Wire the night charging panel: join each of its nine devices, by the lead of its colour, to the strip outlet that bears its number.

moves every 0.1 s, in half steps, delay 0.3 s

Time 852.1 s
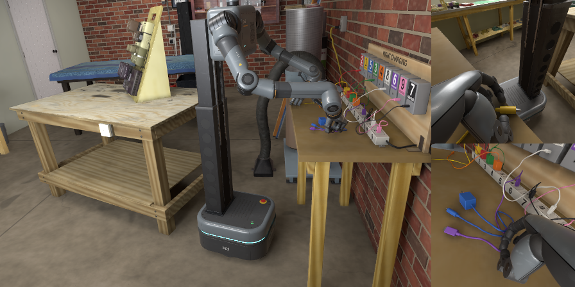C522 R623634581479594528588505547000t518545608i525557609m506545564r486543556e530568576 L616641724464587533552490585010t517473608i526435609m506456575r487460566e584553766

L507492505
R500500500 L511494510r500501499
R501500502 L511494510
L511492508
L506486504
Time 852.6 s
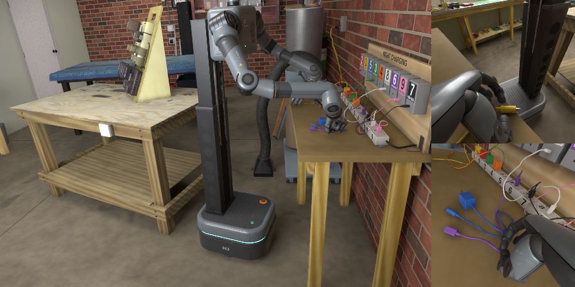C522 R623634581479594528588505547000t518545608i525557609m506545564r486543556e529568576 L617639725464587533552490585010t517473608i526435609m506456575r487459568e585552767

L503478501
L505470502
L511466504
L511470504
L510478502
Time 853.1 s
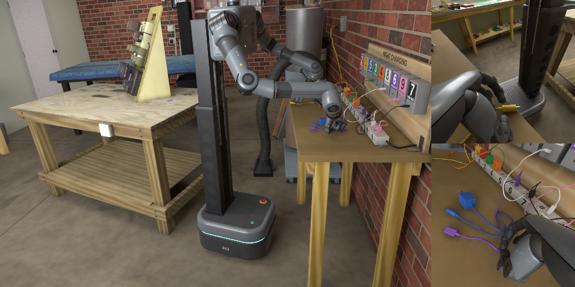C522 R623634581479594528588505547000t518545608i525557609m506545564r486543556e529568576 L619635726464587533552490585010t517473608i526435609m506456575r487460567e585551768

L505488502
hold
hold
hold
hold
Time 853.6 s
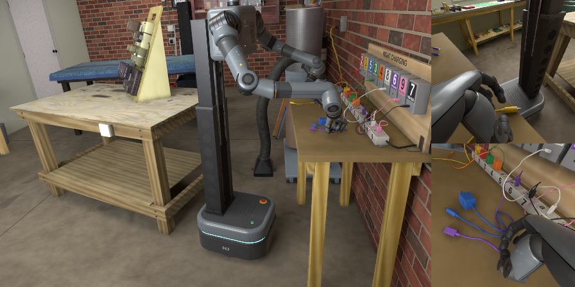C522 R623634581479594528588505547000t518545608i525557609m506545564r486543556e530568576 L621629727464587533552490585010t517473608i526435609m506456575r487460567e586548769

L500496500
L500490500500498500500
L501482502
L501476502500496500500
L502478504500494500500
L502486504501492502500
L501498502501492502500
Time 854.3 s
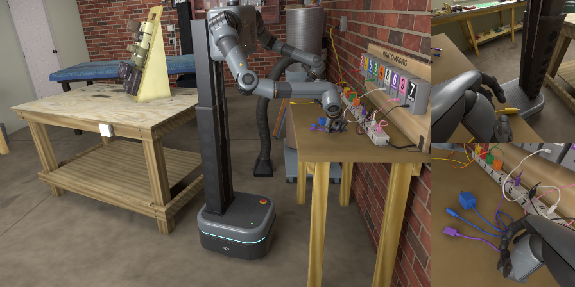C522 R623634581479594528588505547000t518545608i525557609m506545564r486543556e530568576 L621627727463587533552490585010t517473608i526435609m506456575r487460567e586547770

L498508501502492499500
L496518500502492499500
L494522501500494500500
L493520499500496500500
L495514498
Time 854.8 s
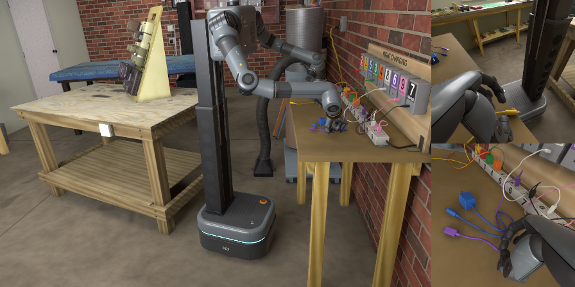C522 R623634581479594528588505547000t518545608i525557609m506545564r486543556e530568576 L621625727461587531546489588010t517473608i526435609m506456575r487460567e585545772

hold
hold
L500500500
hold
L500502500
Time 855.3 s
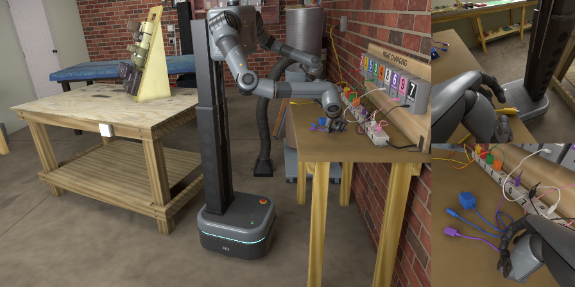C522 R623634581479594528588505547000t518545608i525557609m506545564r486543556e530568576 L620629727460587530543489590010t517473608i526435609m506456575r487460567e584547771

L496506497
L493514495
L488526493500502500500
L484534490
L486536489500502500500
L490532494500502500500
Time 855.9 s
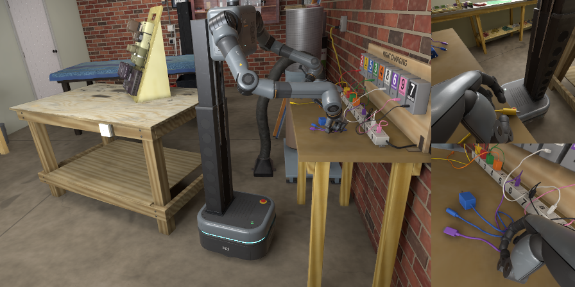C522 R623634581479594528588505547000t518545608i525557609m506545564r486543556e530568576 L619632726460587530543489590010t517473608i526435609m506456575r487460567e583548771

L494526496
L498520501
L500512500
L500508500
hold
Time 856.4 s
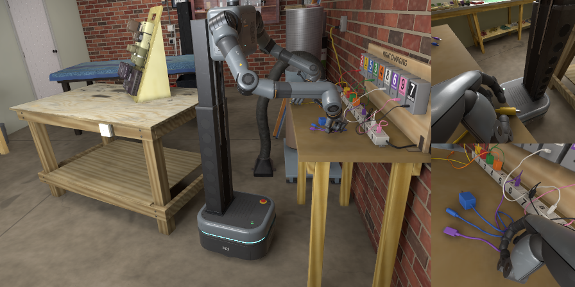C522 R623634581479594528588505547000t518545608i525557609m506545564r486543556e530568576 L616640725460586531544489589010t517473608i526435609m506456575r487460567e583552768

hold
Lr500499501
R502500499
L501506502504500503500
Lr500499501
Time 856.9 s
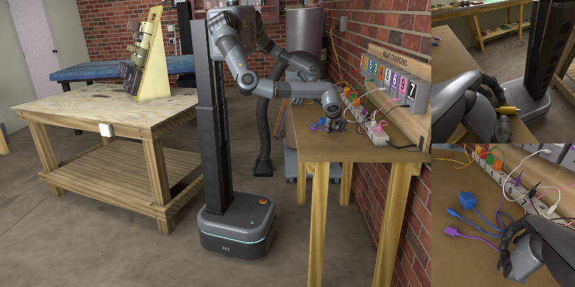C522 R623634581480594528588505547000t518545608i525557609m506545564r486543556e530568576 L616641724461587530545490589010t517473608i526435609m506456575r487460566e583553767

L500504500504502503500
L499504503504504503500
hold
L498506501504502503500
L498508501r500499501
L496508502
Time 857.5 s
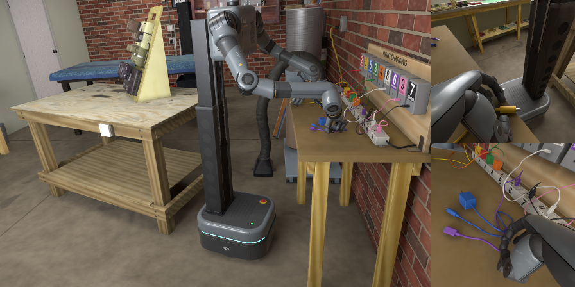C522 R623634581479594528588505547000t518545608i525557609m506545564r486543556e530568576 L616641725461587531546490588010t517473608i526435609m506456575r487460566e583553767

Lr500499502
hold
hold
Lt500499500i500501500
L495508503t500495500i499505500r500500501
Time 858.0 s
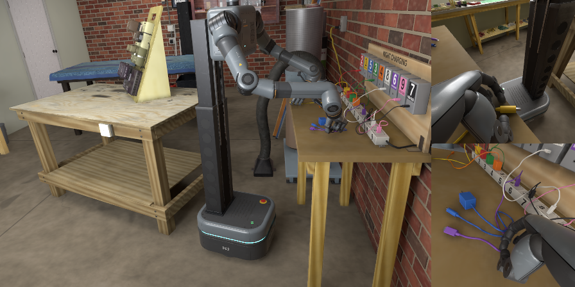C522 R623634581479594528588505547000t518545608i525557609m506545564r486543556e530568576 L616641725462587531547490588010t517473608i526435609m506456575r487460566e583553767

hold
Li499505500
Li499505500r500499500
Lt500499500i499505500
Lt500498500i499505500
Lt500497500
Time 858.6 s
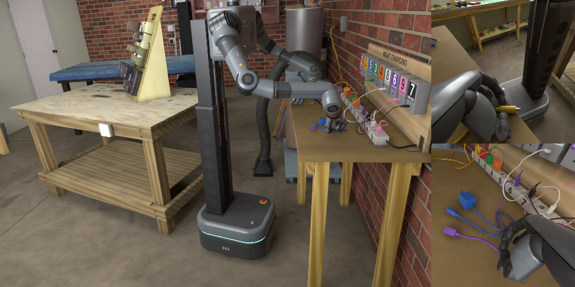C522 R623634581479594528588505547000t518545608i525557609m506545564r486543556e530568576 L616641725462587531547490588002t517468608i525441609m506456575r487460567e583553767

Lt500499499i500502498
L495508504t501497498i500504497m500500497r500500498
Lt501494497i500507495r500500497
Lt501493497m500500497
Lt501491497i499508496m500500497r500500497
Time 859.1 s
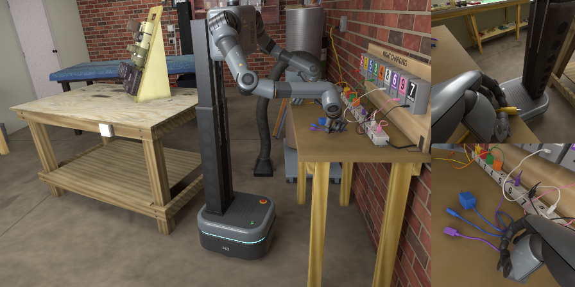C522 R623634581479594528588505547000t518545608i525557609m506545564r486543556e530568576 L616641725462587531547489588001t517467607i525445609m506456575r487460566e583553767

L496504506t502489496i499510495m500500497r500500497
L496500506t502489495m500500497
L498494505503498501500t502489495m500500497r500500497
L499482503i499510494m500500497
L500468500499496498500t502492497i499507496m500500497r500499497
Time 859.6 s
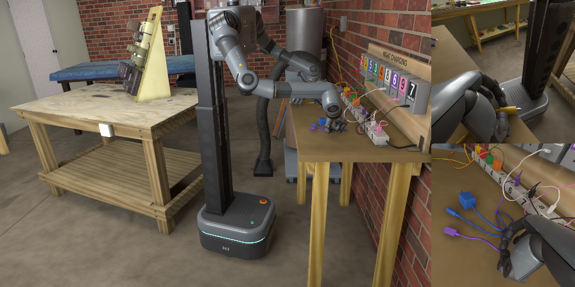C522 R623634581479594528588505547000t518545608i525557609m506545564r486543556e530568576 L616641725461587532547489588000t516466607i525446609m506456569r487460561e583553767

L497456499497492495500t502495498i499505497m500500497
L498444501494490492500m500500497r500499498
L501438502493486490500m500499498r500499498e480450541
L505438502495482489500t502493497
L508442498497476493500t502492496i499507496r500499499
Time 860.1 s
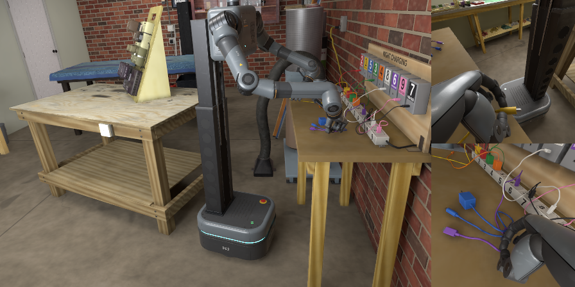C522 R623634581479594528588505547000t518545608i525557609m506545564r486543556e530568576 L616633725462588529543489590000t516467607i525446609m506456565r487459558e581549771

L516450497503470496500t502493497i499506497
L525460497510464502500i499507496r500499500
L536472496515458508500t502491496i499508495
L541482493520452513500t502492497i499507496
R500500500 L548488493523446516500t502495498i500505498
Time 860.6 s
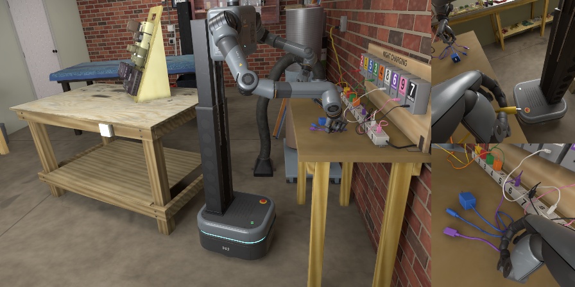C522 R623634581479594528588505547000t518545608i525557609m506545564r486543556e530568576 L619616725462590520518486597000t516467607i525446609m506455564r486457556e576536781

L548492494526444516500
R500500500 L547492495526444516500
L547490497523444516500
L549490496520444515500
L548492494520442515500
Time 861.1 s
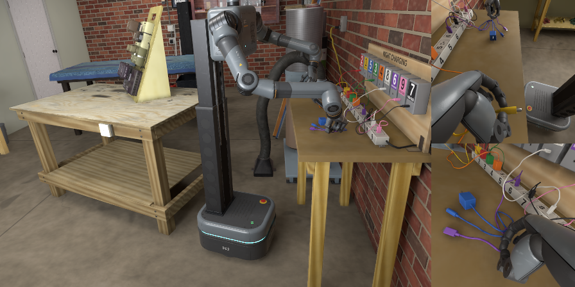C522 R623634581479594528588505547000t518545608i525557609m506545564r486543556e529568576 L630613723443581515478467592000t517467608i525446609m506455564r486457556e580536779

L547492495519442515500
L545490496519442515500t502494497i500505497
L546490498518440514500t502492497i500506496
L546490498515440513500t502494497i500505497
L544490499513440514500t502493496i500506496
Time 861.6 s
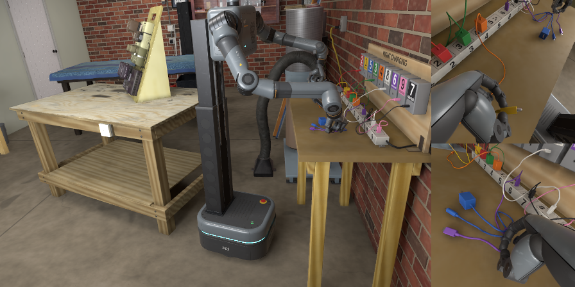C522 R623634581479594528588505547000t518545608i525557609m506545564r486543556e529568576 L642610721428569494443445561000t517467608i525446609m506455564r486457556e586537776

L543490497513440514500t502491496i499507496
L543490497511440514500t502490496i499508495e512490497
L543490497511440514500t502489495i499509494
L543490497511438513500t503488494i499510493
L540490496508438512500
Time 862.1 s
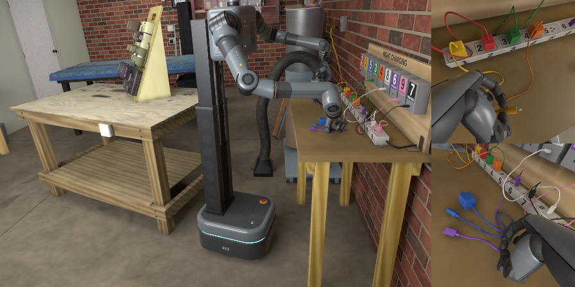C522 R623634581479594528588505547000t518545608i525557609m506545564r486543556e530568576 L656607719432561459430429511000t517467607i525446609m506455564r486457556e590535774

L540488496506438513500i499510494
L540488496506438513500
L540490496505438511500
L540490496503438512500
L539490494503438512500
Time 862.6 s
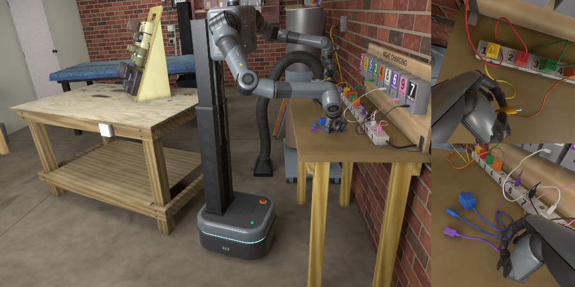C522 R623634581479594528588505547000t518545608i525557609m506545564r486543556e530568576 L667604717454558433444422472000t516466607i525446609m506455564r486457556e591534773

L539490492504438513500
L539488492506438513500
L540488492507440514500
L542488491510444515500
L546490489511446514500
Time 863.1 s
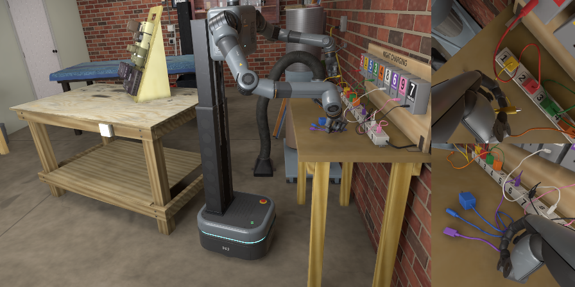C522 R623634581479594528588505547000t518545608i525557609m506545564r486543556e530568576 L681601715495558419483419444000t516466607i525446609m506455564r486457556e594535772

L549492487513452514500
L551494486513462514500
L548496488512472512500
L539498490511480508500
L527498491507486505500
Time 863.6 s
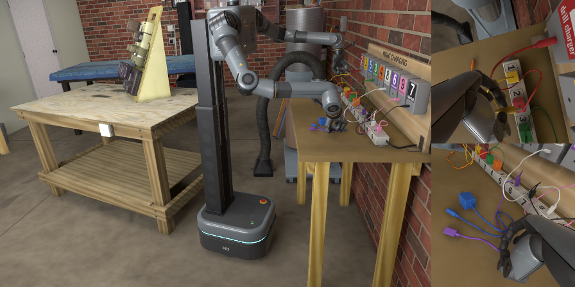C522 R623634581479594528588505547000t518545608i525557609m506545564r486543556e530568576 L693599713521566428519425437000t516466607i525446609m506455564r486457556e601536765

L515498495506492504500t503492496i499507496
L508498498t503495498i500504498m500500499
hold
hold
hold
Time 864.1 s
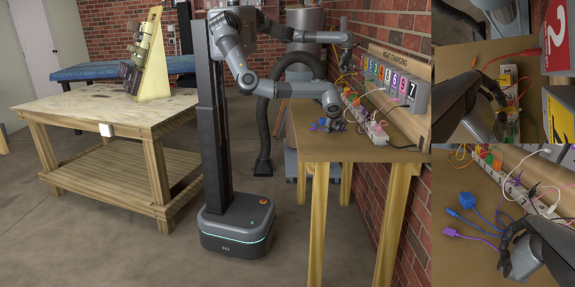C522 R623634581479594528588505547000t518545608i525557609m506545564r486543556e530568576 L701599711526573437533432435000t517466607i525446609m506455564r486457556e611537753

hold
hold
hold
hold
hold
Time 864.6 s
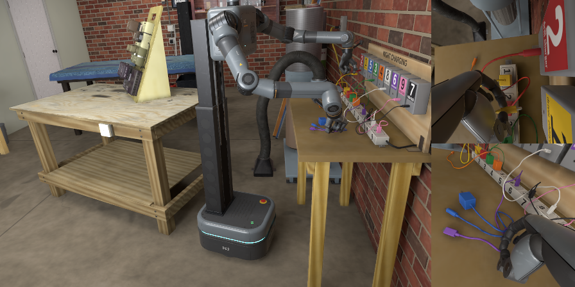C522 R623634581479594528588505547000t518545608i525557609m506545564r486543556e530568576 L702599711526573437533432435000t518467607i525445609m506455563r486457556e611537752

L507500501498504496500
L515500499497510490500
L523502498497516484500
L528502498498520481500
L526502499498514487500
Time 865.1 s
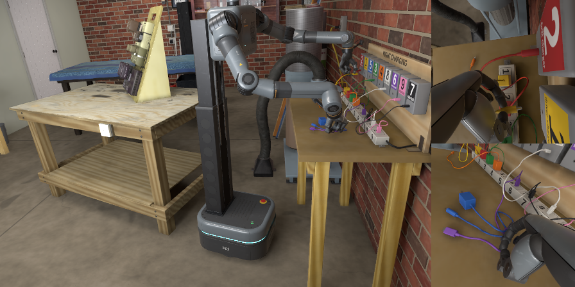C522 R623634581479594528588505547000t518545608i525557609m506545564r486543556e530568576 L703599711526572436530431435000t518467607i525445609m506455563r486457556e611537752

L521500497499506494500
L516500497
L512500497
L510498497
L506500499
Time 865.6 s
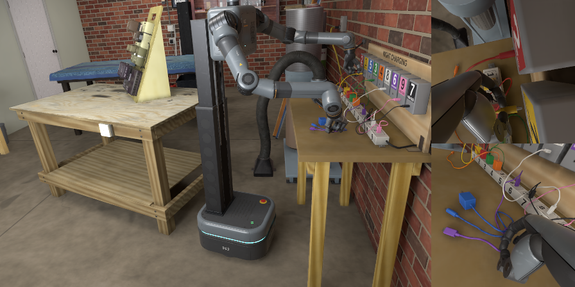C522 R623634581479594528588505547000t518545608i525557609m506545564r486543556e530568576 L709599710526568431515427433000t518467607i525445609m506455563r486457556e612538750

Lt501494497i499505497m500500501
Lt501493497i499507497
L504500498t502492496i500508496
R499500498 Lt502491496i499509495
Lt503489495i499510494
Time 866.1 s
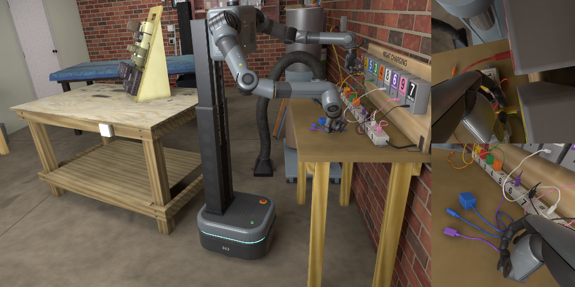C522 R623634581479594528588505547000t518545608i525557609m506545564r486543556e530568576 L711599710526568431515427433000t517466607i525445609m506455563r486457556e614538748

hold
L503500496t504485492i499514491
L505498496t505479487i499519485
L507496497t505478487
L509496496t505477487i498521485
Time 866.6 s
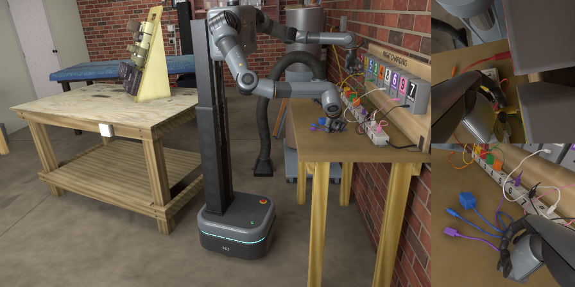C522 R623634581479594528588505547000t518545608i525557609m506545564r486543556e529568576 L711599710526568432515427433000t517466607i525446609m506455564r486457556e614538748

L509494496
L507494497499502498500
hold
L505494496499500498500
hold
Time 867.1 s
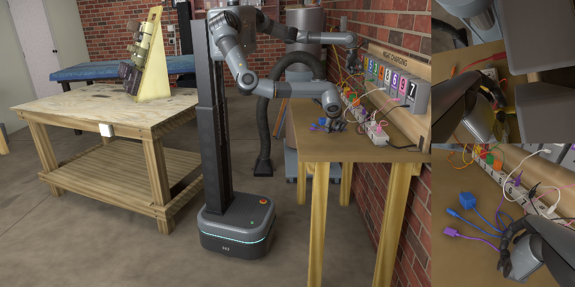C522 R623634581479594528588505547000t518545608i525557609m506545564r486543556e529568576 L712599710526568432515427433000t515464607i525445610m506455564r486457556e615538746

hold
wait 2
L508494494t507480487i498522483
L510492493
L512490492
L514490491
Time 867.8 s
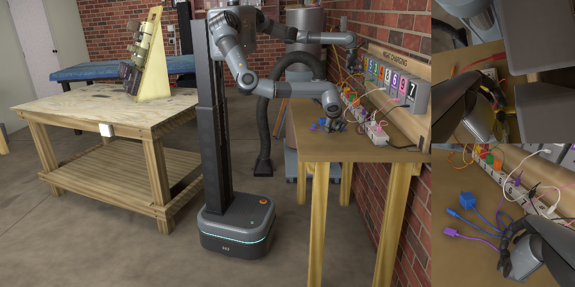C522 R623634581479594528588505547000t518545608i525557609m506545564r486543556e529568576 L712599710526568431515427433000t515464607i525445610m506455564r486457556e614538747

L514490491
hold
hold
hold
hold
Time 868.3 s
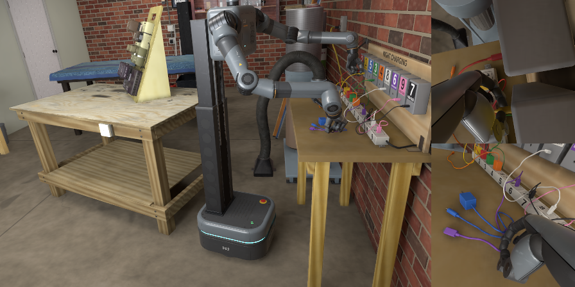C522 R623634581479594528588505547000t518545608i525557609m506545564r486543556e529568576 L713599710526568431515427433000t515464607i525445610m506455564r486457556e615538745

hold
hold
L511490490
L512490488
L512490488
Lt508480487
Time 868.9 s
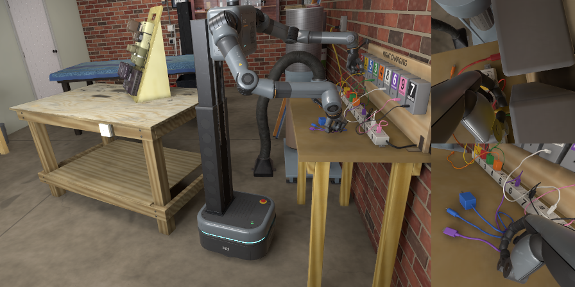C522 R623634581479594528588505547000t518545608i525557609m506545564r486543556e529568576 L713599710526568431515427433000t515464607i525445610m506455564r486457556e616537745

hold
hold
L509492491
L507494492497500495500
L505496496497498495500e494496514
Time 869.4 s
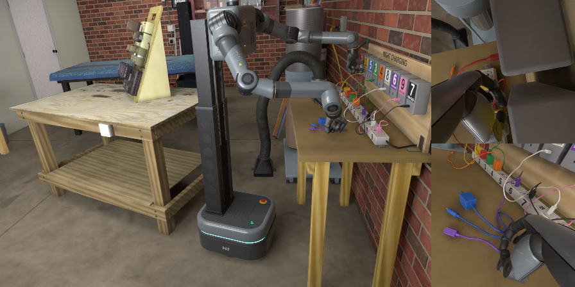C522 R623634581479594528588505547000t518545608i525557609m506545564r486543556e529568576 L713599709525568432515427433000t515464607i525445610m506455564r486457556e616537744

L500500500499496494500
L498500501499496494500
R502500499 L497500504
R501500502
L498500501499500498500
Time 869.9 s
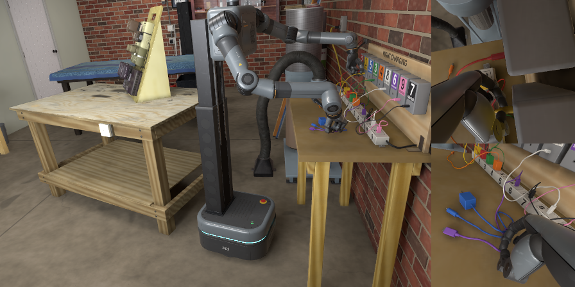C522 R623634581479594528588505547000t518545608i525557609m506545564r486543556e529568576 L713599709530567432515426434000t515464607i525445610m506455564r486457556e614538748

hold
L499500503
Lt507484491i499517488
L498498501t502494497i499506496
Lt500501500i500499500
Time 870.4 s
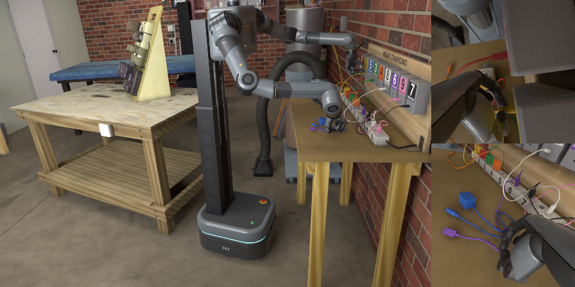C522 R623634581479594528588505547000t518545608i525557609m506545564r486543556e529568576 L713599709530566431514426435000t515464607i525446610m506455564r486457556e613538748

hold
Lt500501500i500498500
L500500500t500502500i500498500
Lt501505499i501493499m500500502r500501502
Lt501510500i501490499m500501505r500501505
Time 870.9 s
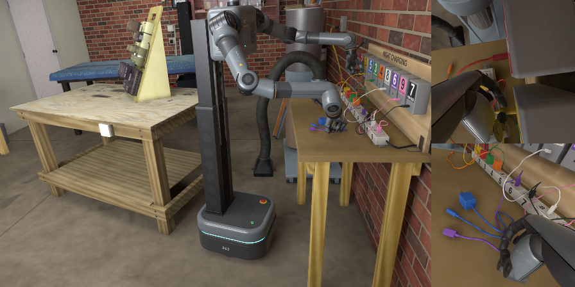C522 R623634581479594528588505547000t518545608i525557609m506545564r486543556e529568576 L713599710531566431514426435000t515467608i525444610m506455564r486457556e613538749

R499500498 L499500498t502508500m500502507r500501505
Lt501503500m500501507r500501505
Lt501499500i500499500m500500506r500501505
Lr500501504
Lt500499500r500501503
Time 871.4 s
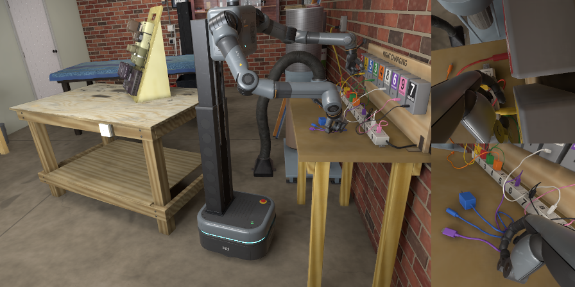C522 R623634581479594528588505547000t518545608i525557609m506545564r486543556e529568576 L713599710531566431514426435013t517475608i526434609m506457569r487458561e613538749

L497496504m500500501
L491494509m500500501r500500501
L483488515
L476484520
R501498502 L475480526
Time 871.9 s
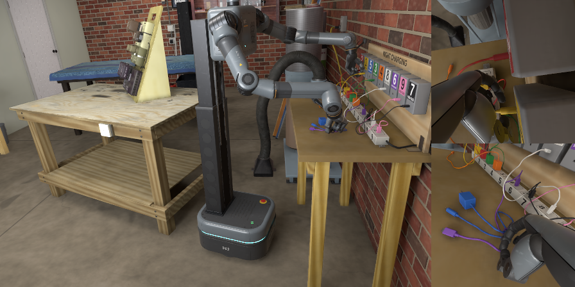C522 R623634581479594528588505547000t518545608i525557609m506545564r486543556e529568576 L712598710531566431514426435012t517474608i526434609m506456574r487460566e612538750

L476480523
L481486516
L489492510
L495496504
hold
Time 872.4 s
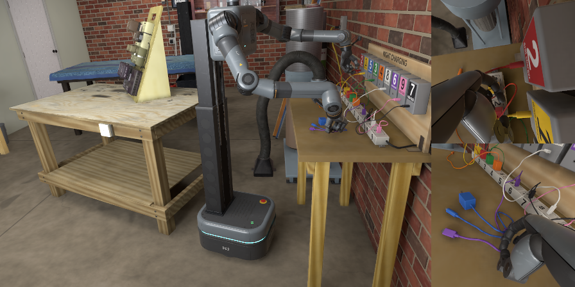C522 R623634581479594528588505547000t518545608i525557609m506545564r486543556e530568576 L706594716531566432514426435012t517473608i526434609m506456575r487459566e607535759

hold
hold
L494500501
L487498500
L478494500
L468492502
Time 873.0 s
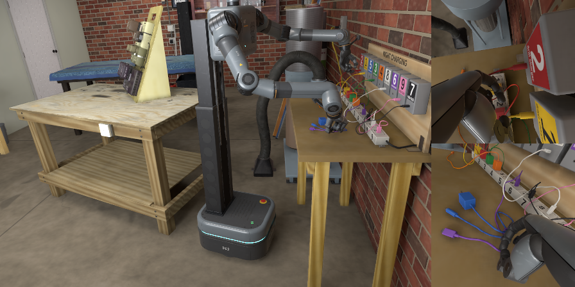C522 R623634581479594528588505547000t518545608i525557609m506545564r486543556e530568576 L705593717531566431514426435012t517473608i526434609m506456575r487459566e607535760

L457490503
L447488501e466476541
L437488504e460468546
L432486502
L434486501
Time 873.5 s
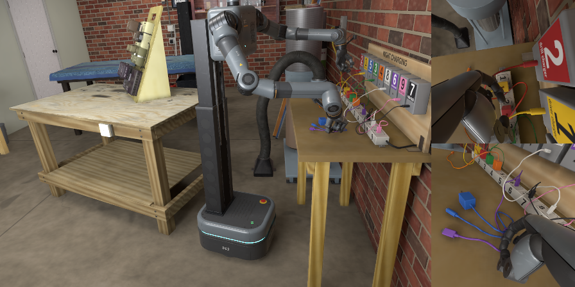C522 R623634581479594528588505547000t518545608i525557609m506545564r486543556e530568576 L698592717531566432514426435012t517473608i526434609m506456575r487459566e602533766

L441486502
L453490500
R497500499 L464492500
L478496500
L485498501
